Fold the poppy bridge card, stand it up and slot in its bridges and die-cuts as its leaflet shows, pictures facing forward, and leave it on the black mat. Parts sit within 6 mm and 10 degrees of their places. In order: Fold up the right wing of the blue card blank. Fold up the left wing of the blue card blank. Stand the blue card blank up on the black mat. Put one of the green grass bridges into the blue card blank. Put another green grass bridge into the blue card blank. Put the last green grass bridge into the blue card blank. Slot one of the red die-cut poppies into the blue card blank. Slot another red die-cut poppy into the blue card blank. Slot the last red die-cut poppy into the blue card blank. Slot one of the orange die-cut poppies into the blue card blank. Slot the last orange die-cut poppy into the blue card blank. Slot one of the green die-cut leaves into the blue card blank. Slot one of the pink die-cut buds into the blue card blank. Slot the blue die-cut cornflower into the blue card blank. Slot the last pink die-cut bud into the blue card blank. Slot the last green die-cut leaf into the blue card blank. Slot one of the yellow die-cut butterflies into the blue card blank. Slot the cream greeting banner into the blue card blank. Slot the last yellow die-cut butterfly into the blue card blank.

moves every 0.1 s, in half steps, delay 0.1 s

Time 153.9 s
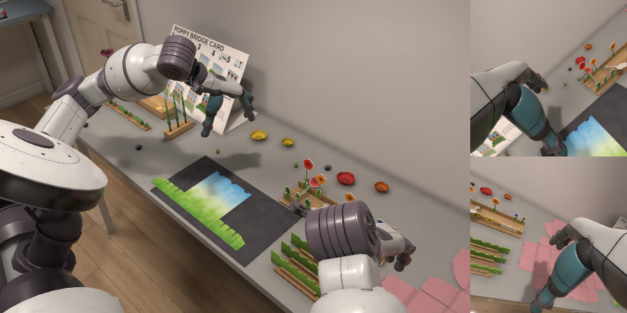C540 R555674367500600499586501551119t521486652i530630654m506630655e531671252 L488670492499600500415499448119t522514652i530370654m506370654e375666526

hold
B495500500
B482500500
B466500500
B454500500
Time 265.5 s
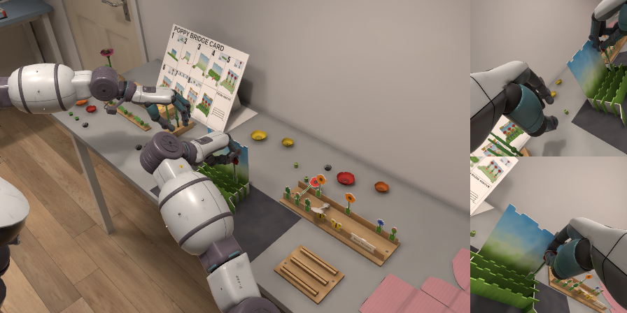C540 R488698477538591518569459560000t528576640i530590656m508554593e499704358 L446694528537593507409537484026t522466653i530419655m505419654e292648496

R502516501
R504512505
R507506508
R504508505
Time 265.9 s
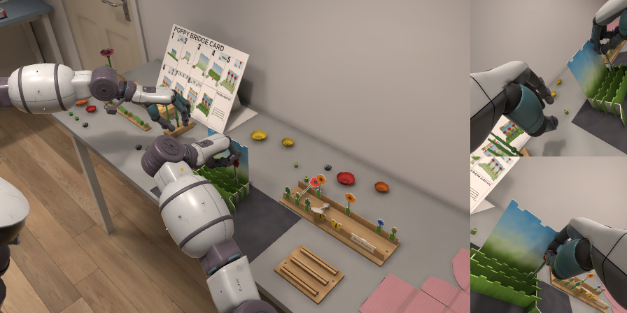C540 R489700478538591518569459560000t528576640i530590656m508554593e498706357 L446694528537593507409537484026t522466653i530419655m505419654e292648496

R502514501
R500518500
R498518499
R498512499
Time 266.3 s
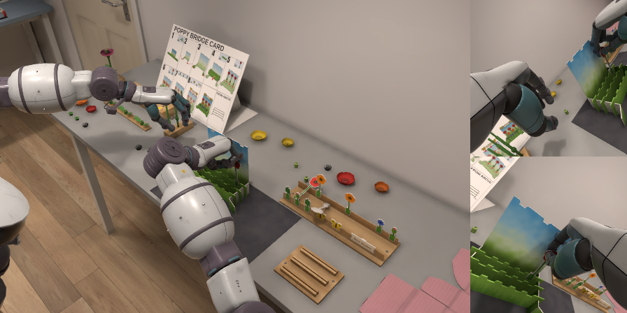C540 R489703478538591518569459560000t528576640i530590656m508554593e498707357 L446694528537593507409537484026t522466653i530419655m505419654e292648496

hold
hold
Rt496487507i500505500
hold
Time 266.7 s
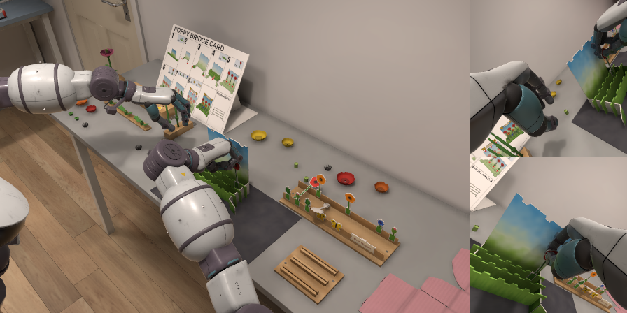C540 R489704478538591518568459560000t528576640i530591656m508554593e498708356 L446693528537593507409537484026t522466653i530419655m505419654e292648496

Rt495487507i500506500
Rt497488505i500503499
Rt499493503i500500499
Rt500497502
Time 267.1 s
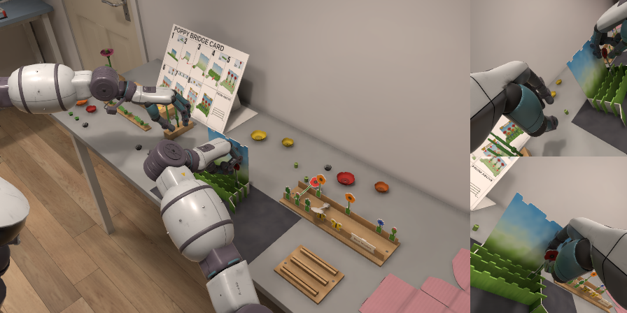C540 R489704478538591518569459560000t523560649i530596655m508554593e498708356 L446694528537593507409537484026t522466653i530419655m505419654e292648496

Rt501501500
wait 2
R497494498
R492484497
R494472498e503480510
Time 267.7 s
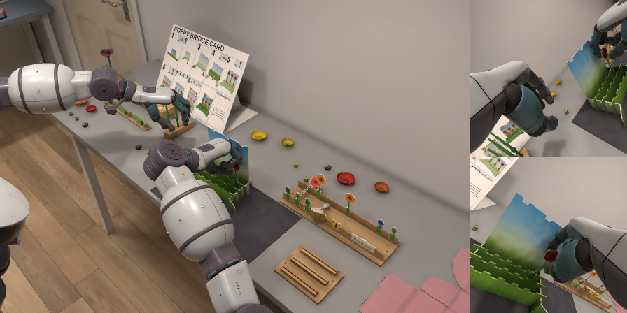C540 R489704478538591518569459560000t524559649i530595655m508554593e498708357 L446694528537593507409537484026t522466653i530419655m505419654e292648496

R494462495e507476510
R480454473e506480505
R467452448i500501500e508488496
R477454428e517490480
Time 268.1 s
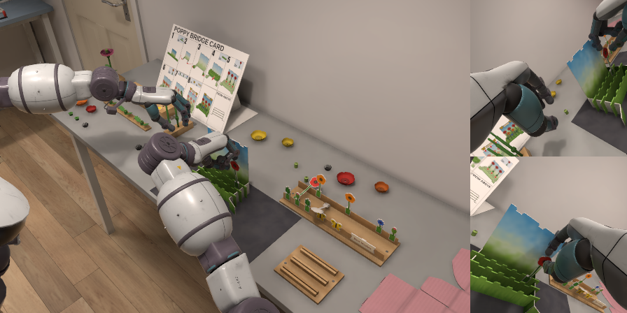C540 R486696475538591518568459561000t524559649i530595655m508554593e499704358 L446694528537593507409537484026t522466653i530419655m505419654e292648496

R491464418e522496467
R501472426e521496466
R502480441e524482468
R502490467e520478480
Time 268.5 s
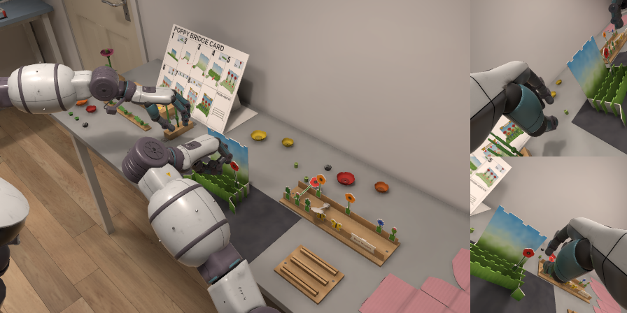C540 R483687460538590519568459560000t524559649i530596655m508554593e503703351 L446693528537593507409537484026t522466653i530419655m505419654e292648496

hold
hold
R499500502
hold
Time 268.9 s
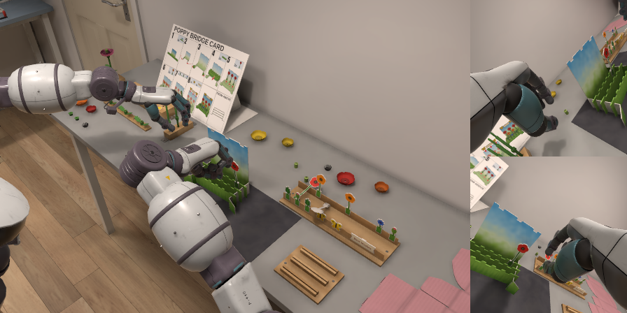C540 R483686455538591518568459560000t524559649i530596655m508554593e505701349 L446694528537593507409537484026t522466653i530419655m505419654e292648496

hold
hold
R501500498
hold
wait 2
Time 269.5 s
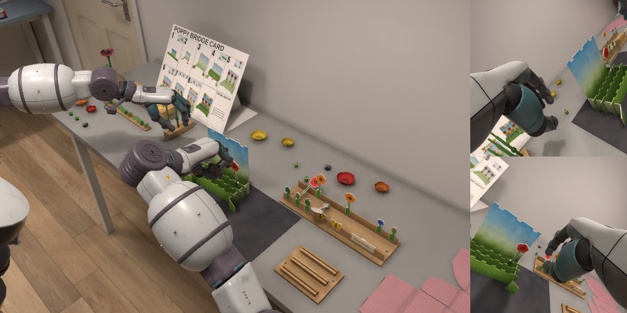C540 R483686455538591518569459560000t524559649i530596655m508554593e505701349 L446694528537593507409537484026t522466653i530419655m505419654e292648496

Rt499498500i499502500
Rt498483505i497510501
Rt498459508i495520501
Rt498439504i493528499
Rt499447499i494519498
Rt500464495i497513497
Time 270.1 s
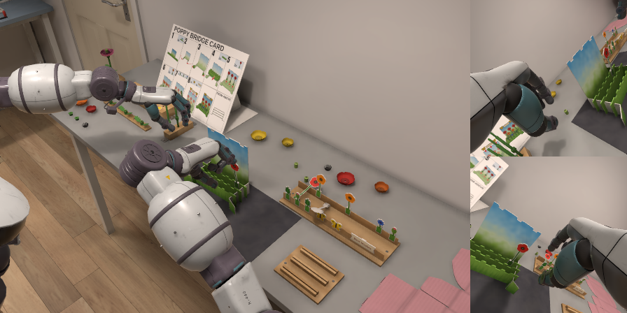C540 R483686455538591518569459560043t522522657i525617656m508554593e505701349 L446694528537593507409537484026t522466653i530419655m505419654e292648496

Ri499505499
hold
hold
Lt500501501i500497501m501500500
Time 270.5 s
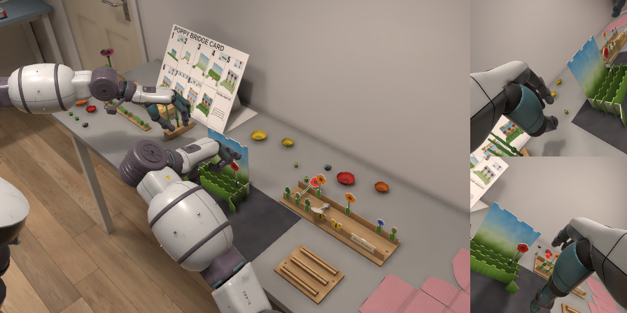C540 R483686455538591518569459560084t522487652i522629653m508554593e505701349 L446694528537593507409537484026t522466653i530419655m505419654e292648496

Lt499511502i498486503m501508495
Lt499528502i495469502m502522473
Lt500536500i494463499m502525453
Lt501535497i493467495m500515455
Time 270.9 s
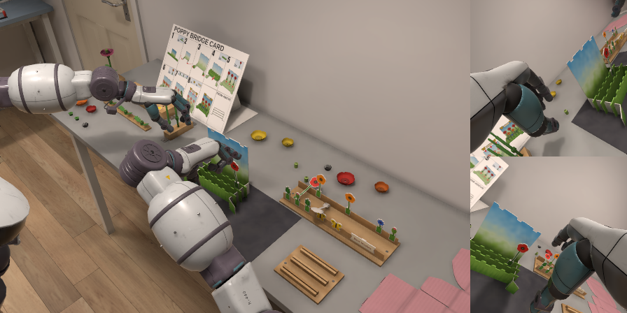C540 R483686455538591518569459560085t522486652i522629653m508554593e505701349 L446694528537593507409537484040t521477655i528404658m508430645e292648496

Lt501523496i497480496m500504470
Li497491497m501501485
Lt500505499m501501492
hold
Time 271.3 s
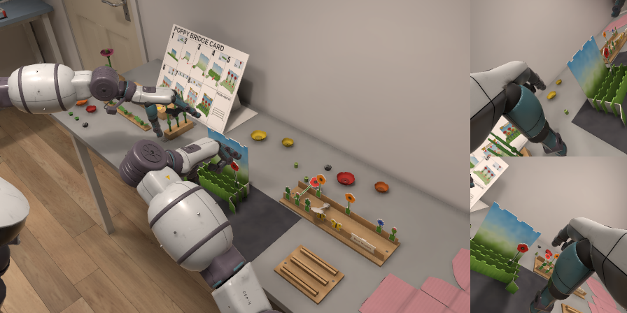C540 R483686455538591518569459560085t522486652i522629653m508554593e505701349 L446694528537593507409537484083t521512652i523371653m507445597e292648496

hold
Lm500500499
hold
Lt499491501i509503501
Lt497481503i508515504
Lt497467504i507516504
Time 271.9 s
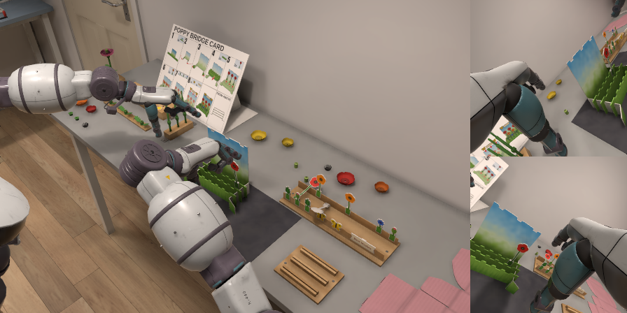C540 R483686455538591518569459560085t522486652i522629653m508554593e505701349 L446694528537593507409537484083t521512652i524371653m508446593e292648496

Lt497468502i502516503
Lt500469500i500511501
Lt503470497i500507500
Lt505472496i500505500
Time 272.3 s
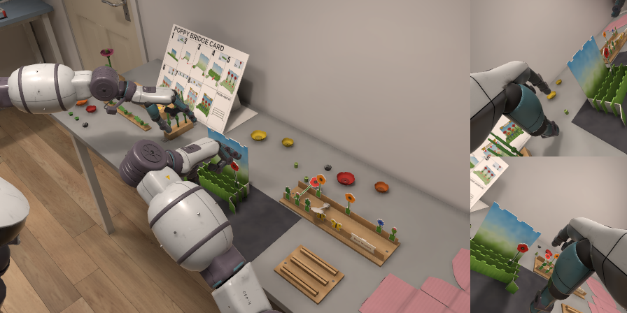C540 R483686455538591518569459560085t522486652i522629653m508554593e505701349 L446694528537593507409537484036t518475656i530391657m508446593e292648496

Lt505476495i500505499
Lt503484495i500505499
Li500504499
Li500505499
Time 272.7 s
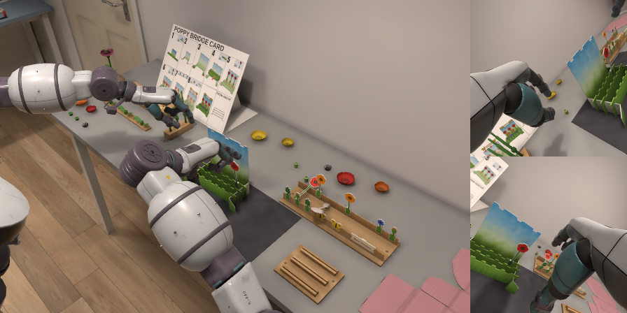C540 R483686455538591518569459560085t522486652i522629653m508554593e505701349 L446694528537593507409537484002t523444651i530398656m508446593e292648496

Li500505499
hold
hold
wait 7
R519494502497490498500t499509502i499490502e522478474
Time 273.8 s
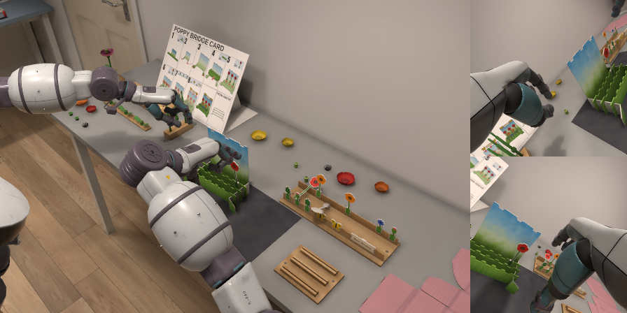C540 R483686455538591518569459560085t522486652i522629653m508554593e505701349 L446694528537593507409537484000t524440649i530404655m508446593e292648496

R542490501495478494500t499512502i499487502e536468449
R559488502495470494500t500514501i500485501e537478430
R564490501495466494500t500512500i500488500e533486422
R564492501494462491500t500510500i500489500
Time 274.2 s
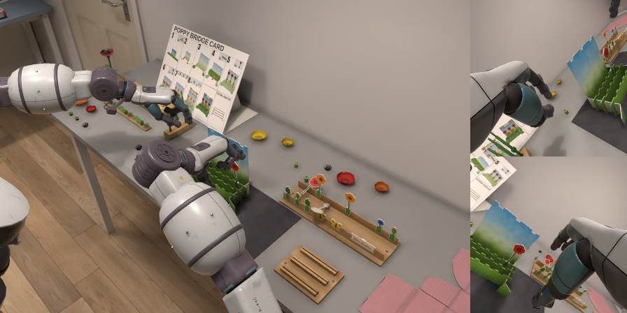C540 R490684456539590520558459571067t521498654i521616655m508554593e511696340 L446694528537593507409537484000t524440649i530404655m508446593e292648496

R562496501496458489500t500509500i500490497
R559500502494458491500t501509498i501490491
R560502503494458491500t501510492i502490486
R560500503494458491500t502510486i503491484
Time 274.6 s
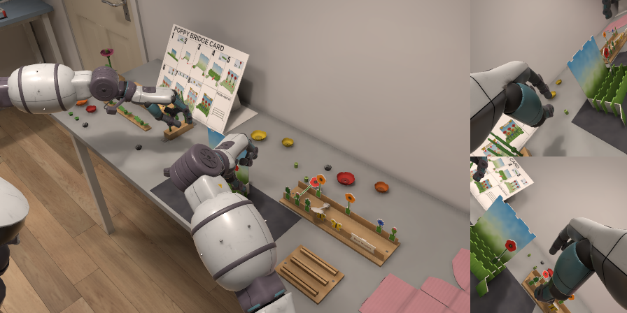C540 R503684456539589526532461586047t522510653i522601651m508554593e517693324 L446694528537593507409537484000t524440649i530404655m508446593e292648496

R562500501494458491500t502510482i502491489
R562500501494458491500t501508487i501491495e517468448
R562500501494458491500t500508493i501490499
R562498501494458491500t500509498i501495500
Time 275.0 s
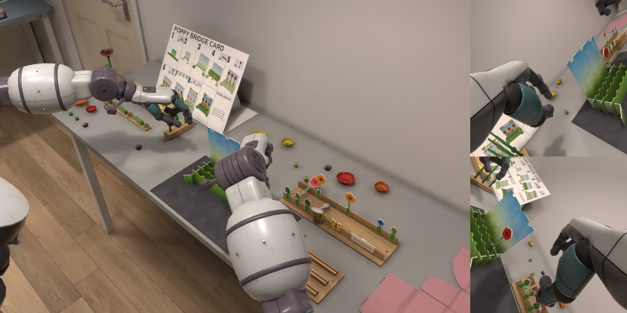C540 R516684457536587533501465594027t524523635i525589635m508554593e520687312 L446694528537593507409537484000t524440649i530404655m508446593e292648496

R560498503494458491500t500508500i500496500
R562500501494460491500t500506500
R563500503493460490500t500499499i500498499
R560502503493458490500t501504498i502492497m500500497
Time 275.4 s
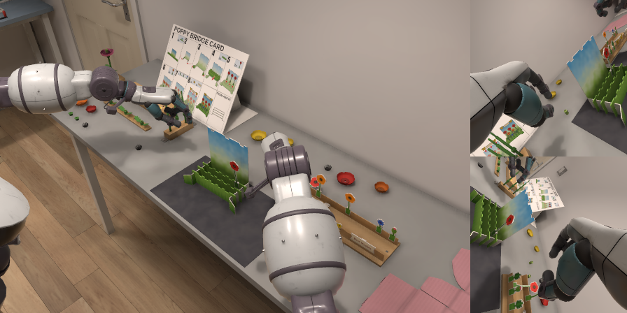C540 R529684458532587539469471591015t524533634i526582635m508554593e522681308 L446693528537593507409537484000t524440649i530404655m508446593e292648496

R555504504493460490500t500499500i500500501m500500501
R550512503494462491500i500500501m500500501
R546522505493464492500t500500501i499504502
R543540502495476494500
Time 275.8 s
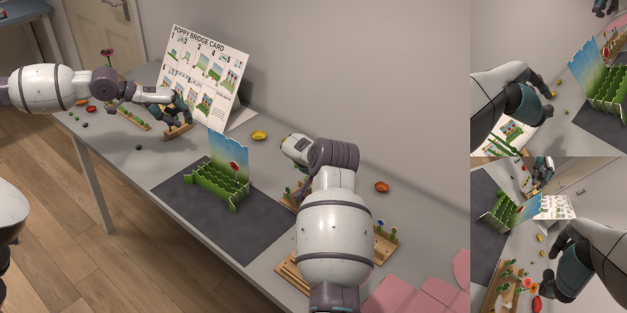C540 R540685458526586543441478578013t524533633i526580635m508554593e522680314 L446694528537593507409537484000t524440649i530404655m508446593e292648496

R538552503496488495500
R533562502497494498500
R526564502498494499500e494518508
R522568501500494497500
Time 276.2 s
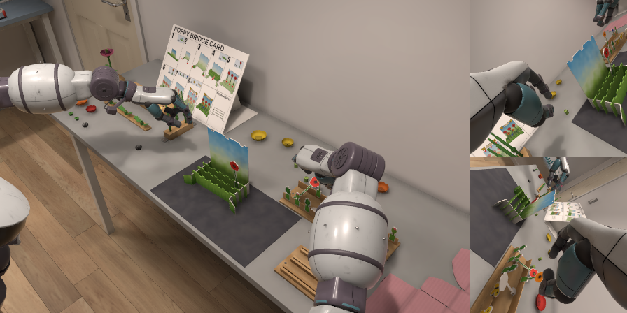C540 R549696459522587544430482570013t524535633i526582636m508554593e520683320 L446694528537593507409537484000t524440649i530404655m508446593e292648496

R522564501498494496500
R520566500497494498500
R519562502498494499500
R516550502500496497500
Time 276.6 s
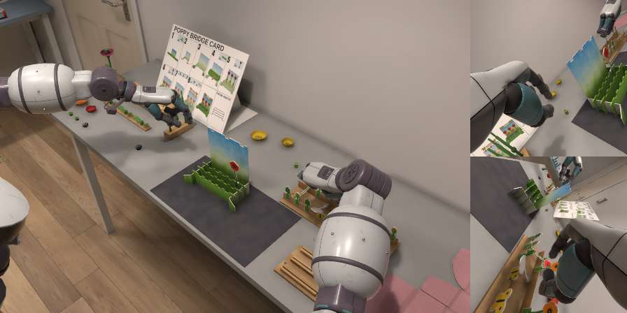C540 R553710459521587544427484566013t524535633i526582636m508554593e518688322 L446694528537593507409537484000t524440649i530404655m508446593e292648496

R512534501500498497500
R506514499
hold
R500500500
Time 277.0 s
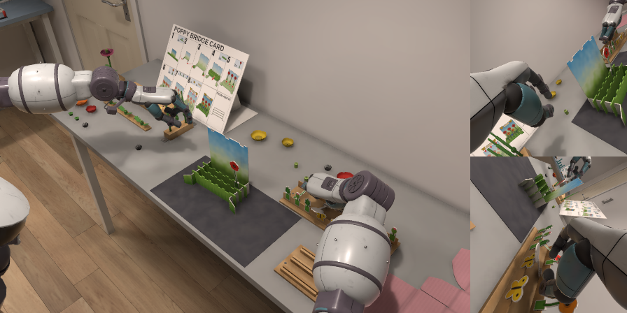C540 R556718459521587545425485564013t524535633i526582636m508554593e517692324 L446694528537593507409537484000t524440649i530404655m508446593e292648496

hold
hold
hold
R504514508500500503500
R508530516502500504500
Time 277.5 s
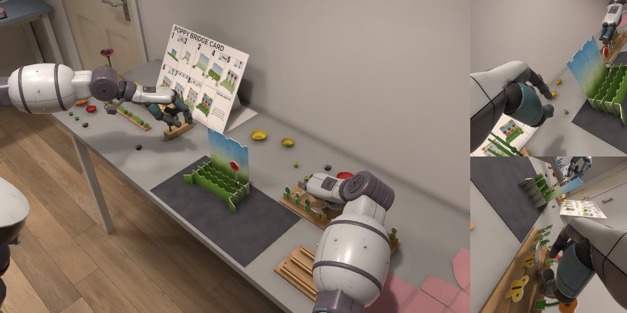C540 R556718459521587545425485564013t524535633i526582636m508554593e517692324 L446694528537593507409537484000t524440649i530404655m508446593e292648496

R508536519e492510521
R507532518e495504516
R506526515
R504522511
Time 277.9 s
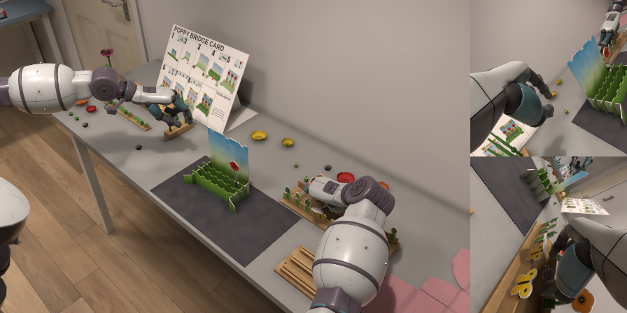C540 R558726463519587545425483564013t524535633i526582636m508554593e516693328 L446694528537593507409537484000t524440649i530404655m508446593e292648496

R504514505
R502506501500502500500
R500500500
hold
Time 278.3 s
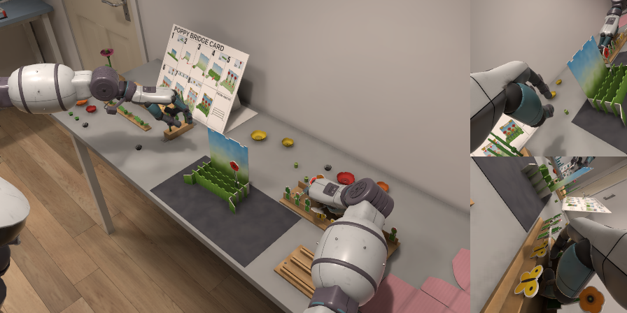C540 R558728464520587545426483565013t524535633i526582636m508554593e515694330 L446694528537593507409537484000t524440649i530404655m508446593e292648496

Rt500502500i500498500
Rt500505500i501495500
Ri501494500
Ri501494500
Ri500495500
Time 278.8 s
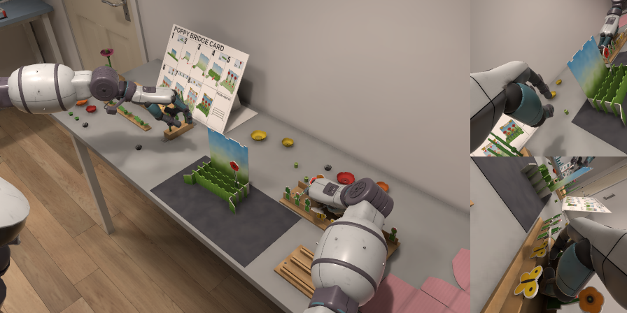C540 R558728464520587545426483565007t524538633i527577636m508554593e515694330 L446694528537593507409537484000t524440649i530404655m508446593e292648496

Rt500501500i500495500
Rt500502500i501494500
Rt500499499i500499499
Rt500502499i500498498m500500498
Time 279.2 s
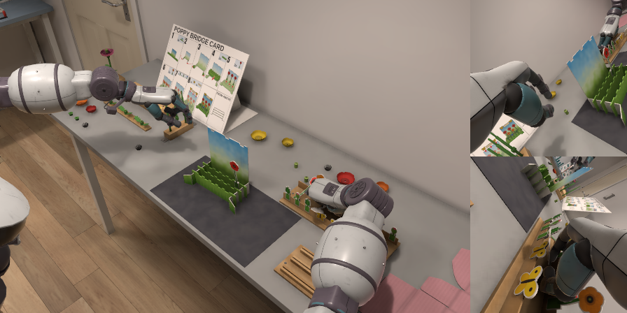C540 R558728464520587545426483565003t524540634i527572636m508554593e515694330 L446694528537593507409537484000t524440649i530404655m508446593e292648496

Rm500499496
Rt500504499i500497499
Rm500500496
Ri501496499m500500496
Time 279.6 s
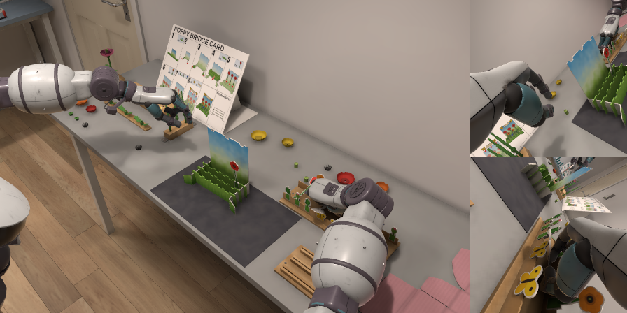C540 R558728464520587545426483565002t524540633i527572635m508554590e515694330 L446694528537593507409537484000t524440649i530404655m508446593e292648496

Rt501504499m500500496
Rm500500496
Rm501500496
hold
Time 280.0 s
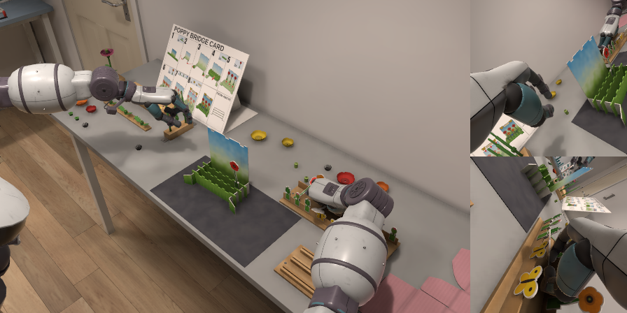C540 R558728464520587545426483565001t524540633i527571636m508554585e515694330 L446694528537593507409537484000t524440649i530404655m508446593e292648496

Rm500501498
R500502503m500501498
Rm500501498
R500502500
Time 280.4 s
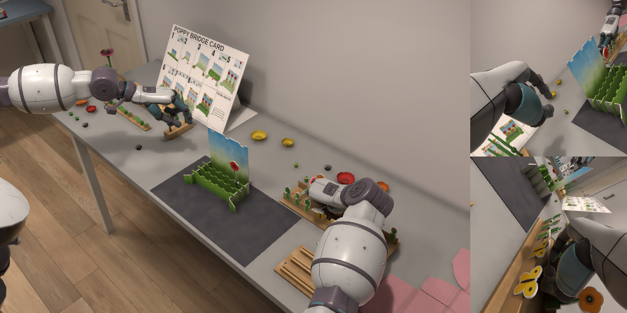C540 R558728464520587545426483565002t524540633i527571636m509555581e515694330 L446693528537593507409537484000t524440649i530404655m508446593e292648496

Rt501504498i500496498m500501499
hold
R498500499
R494496495
